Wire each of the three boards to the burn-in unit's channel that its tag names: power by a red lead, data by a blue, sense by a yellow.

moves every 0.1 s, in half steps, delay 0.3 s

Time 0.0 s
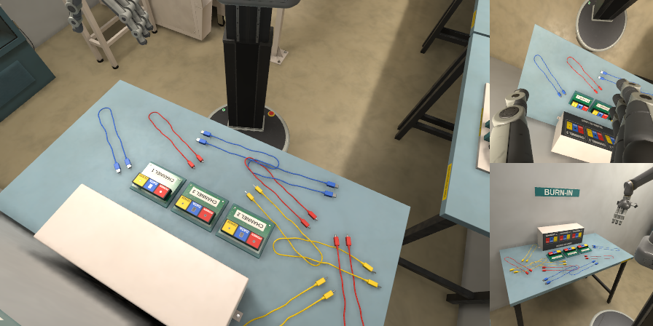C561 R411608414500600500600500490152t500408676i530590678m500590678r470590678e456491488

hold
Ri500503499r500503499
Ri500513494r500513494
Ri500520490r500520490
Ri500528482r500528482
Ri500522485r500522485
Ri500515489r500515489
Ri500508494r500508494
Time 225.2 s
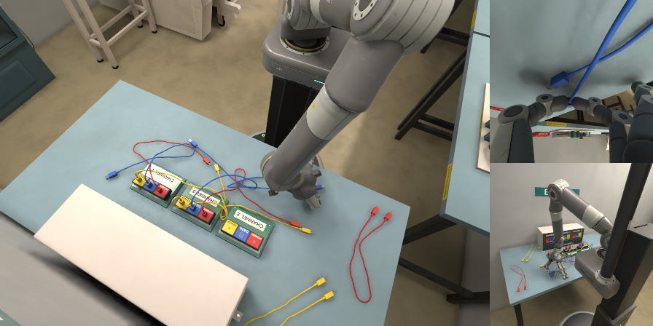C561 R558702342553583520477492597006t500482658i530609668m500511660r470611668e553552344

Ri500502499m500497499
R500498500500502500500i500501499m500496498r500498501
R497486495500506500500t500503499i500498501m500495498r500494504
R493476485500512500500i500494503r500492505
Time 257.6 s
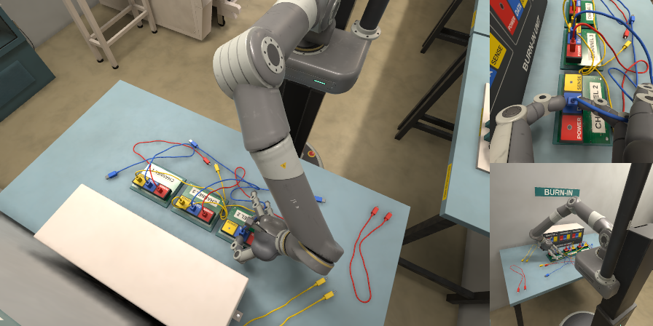C561 R498695302441574531547500588015t500480658i530619662m500518660r470622659e501579344

Rt500503497i500505495m500493496r500502498
Rt500510493i500502498m500480489r500499501
Rt500516489i500499501m500470481r500495504
Rt500518488i500495504m500469479r500492506
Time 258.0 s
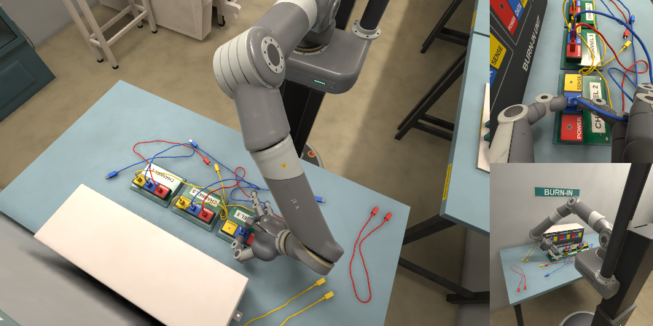C561 R498695302441574531547500588012t500482658i530619662m500517660r470622660e501579344

Ri500494504r500491507
Ri500494504r500492506
Rt500518489i500495504r500492505
Ri500492505r500494504
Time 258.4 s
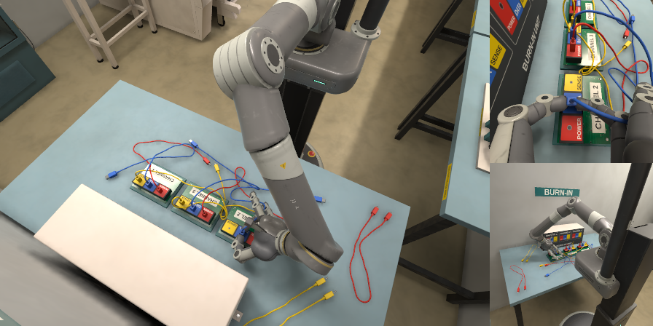C561 R498695302441574531547500588009t500482657i530614666m500515659r470615665e501579344

Rr500495503
Rt500519488i500496502m500469479r500494503
Ri500497502r500495503
R500504500i500496502r500496502
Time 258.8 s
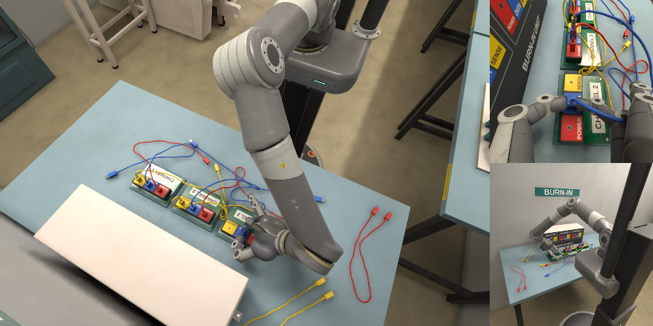C561 R498695302441574531547500588009t500482657i530604672m500515659r470606671e501579344

R498510501r500496502
R498512501
R498516501i500498501r500497501
R497518502i500498501r500497501
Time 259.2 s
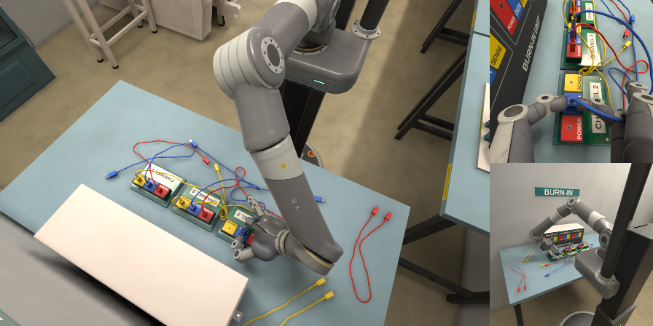C561 R498695302441574531547500588009t500483657i530601674m500515659r470601674e501579344

R497518502e491518501
Rr500497501e491518501
hold
hold
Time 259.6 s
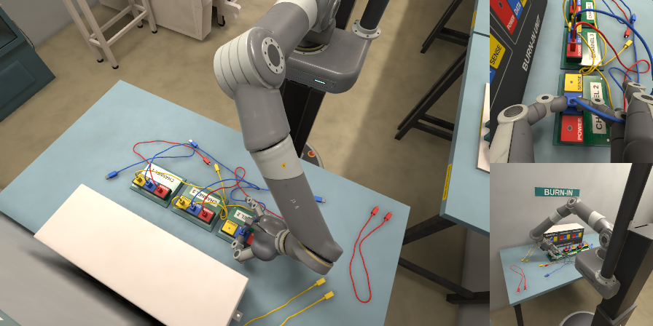C561 R497696302441574531547501588009t500483657i530599675m500515659r470597675e501580344

R497520502
R497522502502500499500
hold
hold
